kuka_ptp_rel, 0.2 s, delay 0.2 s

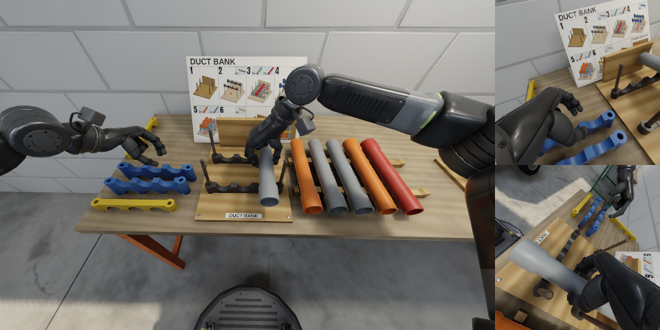R joints 109 30 -91 92 109 -71 -29, 494 -46 94, 0 -21 -98, 1 98 -21, 35, tips 15 22 124, 23 73 125, 6 73 125, -10 43 56, -22 42 51. L joints 110 79 -95 117 88 -49 47, 496 270 104, -1 -44 -90, -100 3 0, 29, tips 15 -25 124, 23 -69 126, 6 -69 125, -10 -40 66, -21 -39 60. Torso joints 173. Base. Head 1 39. Camera 168 3 450, 66 1 -75, 1 -100 0

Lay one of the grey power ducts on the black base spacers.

R: PTP_REL {A1 -1.26, A2 -0.20, A3 -0.31, A4 -0.60, A5 -0.89, A6 0.74, A7 -0.64}
R: GRIP(20.9)
L: GRIP(29.5)
